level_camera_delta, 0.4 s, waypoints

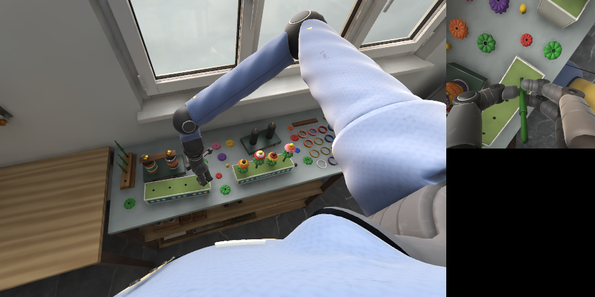R -111 794 390, -1 100 0, 64 1 -76, 3, tips 0 -15 158, 15 10 159, -15 12 160. Base. Head -15 55. Camera 1654, 0 82 57, 100 0 0

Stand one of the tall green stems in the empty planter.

R500500500500500500502t500498500i500502500m500502500 B500500500 E501500
